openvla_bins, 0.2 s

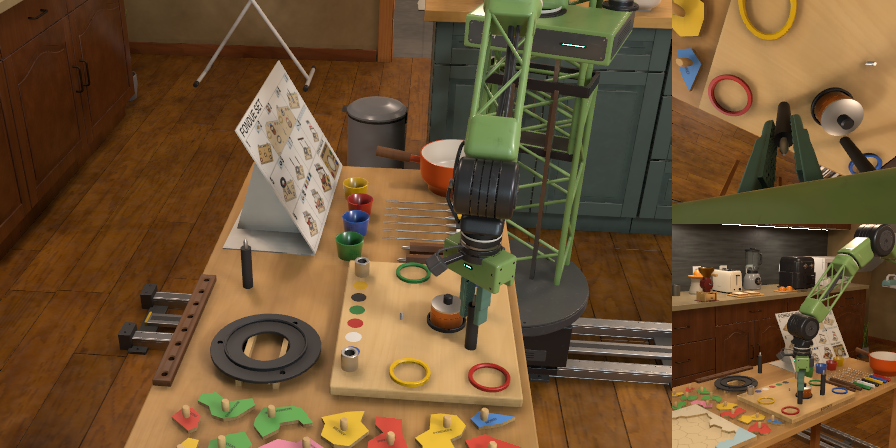R 224 157 1380, 0 87 49, -64 -38 67, 19. Base. Camera 885, 0 -87 -49

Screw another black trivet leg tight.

128 128 128 128 182 158 0 128 128 128
